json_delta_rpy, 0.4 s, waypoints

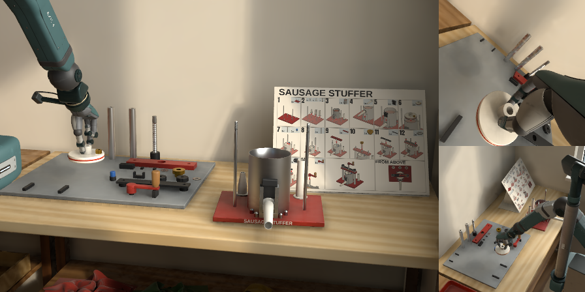R 46 606 977, 0 0 -100, 0 100 0, 11, tips 15 28 124, 16 63 125, 7 45 63. Base. Camera 831 -814 1391, -27 93 -25, 96 29 1

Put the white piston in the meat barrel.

{"arm": {"position": {"x": 4.1, "y": 1.5, "z": 105.0}, "rotation": {"roll": -0.2, "pitch": 0.1, "yaw": 0.1}, "grip": 0.00, "thumb": {"thumb_x": 3.0, "thumb_y": 26.1, "thumb_z": -9.0}, "index": {"index_x": 3.6, "index_y": -25.1, "index_z": -10.1}, "middle": {"middle_x": 0.0, "middle_y": 0.2, "middle_z": -0.5}}}
